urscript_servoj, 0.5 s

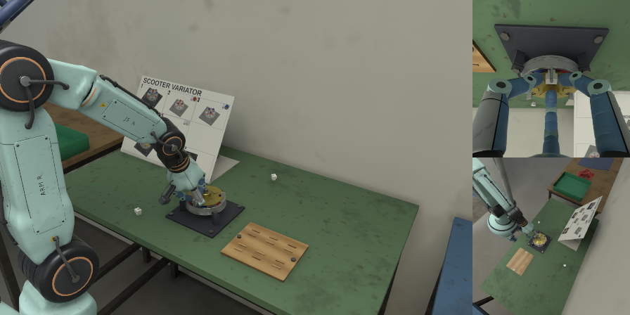R joints 13 -17 136 18 24 -86, 361 -57 923, 45 -1 -90, 47 86 22, 23, tips 0 -21 146, 17 11 146, -15 9 145. Torso joints 125. Base. Camera -375 -585 1523, 78 43 -47, 49 -87 2
servoj([0.2197, -0.2943, 2.3821, 0.3161, 0.4111, -1.4937])
rq_move(213)
set_thumb([0.000, -0.021, 0.146])
set_index([0.017, 0.011, 0.146])
set_middle([-0.015, 0.009, 0.145])
set_torso([0.125])
set_base([0.000, 0.000, 0.0000])

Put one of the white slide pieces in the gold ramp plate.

servoj([0.1020, -0.3781, 2.3814, 0.0801, 0.4764, -1.1360])
rq_move(198)
set_thumb([0.000, -0.024, 0.147])
set_index([0.020, 0.012, 0.147])
set_middle([-0.021, 0.012, 0.147])
set_base([0.000, 0.000, -0.0001])
